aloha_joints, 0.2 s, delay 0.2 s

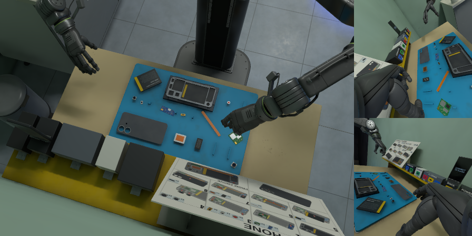R joints -18 70 22 112 112 -55 -17, 433 -321 143, 0 50 -87, 87 43 25, 81, tips 13 -10 103, 18 89 104, 3 90 105, -11 90 102, -24 88 86. L joints 107 53 -106 98 113 -52 -23, 537 173 184, -1 1 -100, -49 87 1, 30, tips 13 -11 94, 13 -68 95, 5 -37 62, -9 -34 55, -18 -33 50. Torso joints 767. Base. Camera 855 113 1068, -30 -12 -95, -28 96 -3
[1.862, 0.934, -1.852, 1.715, 1.971, -0.907, -0.397, 0.37, 0.013, -0.011, 0.094, 0.013, -0.068, 0.095, 0.005, -0.037, 0.062, -0.009, -0.034, 0.055, -0.018, -0.033, 0.050, -0.322, 1.229, 0.381, 1.957, 1.959, -0.960, -0.289, 1.00, 0.013, -0.010, 0.103, 0.018, 0.089, 0.104, 0.003, 0.090, 0.105, -0.011, 0.090, 0.102, -0.024, 0.088, 0.086, 0.767, 0.000, 0.000, 0.000]

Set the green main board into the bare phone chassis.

[1.557, 0.751, -1.729, 1.307, 2.258, -1.314, -1.500, 0.31, 0.013, -0.009, 0.090, 0.013, -0.069, 0.091, 0.005, -0.036, 0.063, -0.009, -0.033, 0.056, -0.018, -0.033, 0.051, -0.323, 1.229, 0.385, 1.958, 1.960, -0.963, -0.287, 1.00, 0.013, -0.010, 0.103, 0.018, 0.089, 0.104, 0.003, 0.090, 0.105, -0.011, 0.090, 0.102, -0.024, 0.088, 0.086, 0.765, 0.000, 0.000, 0.000]
